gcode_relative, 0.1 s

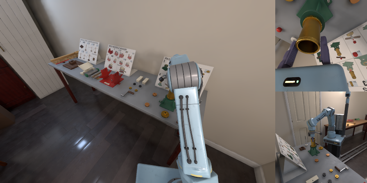R 643 22 177, 0 0 -100, 81 59 0, 57. Base. Camera 24 195 641, 75 9 -65, 12 -99 0

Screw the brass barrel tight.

G91 G1 X-2.7 Y1.0 Z0.0 A0.0 B0.0 C5.5 S56.6
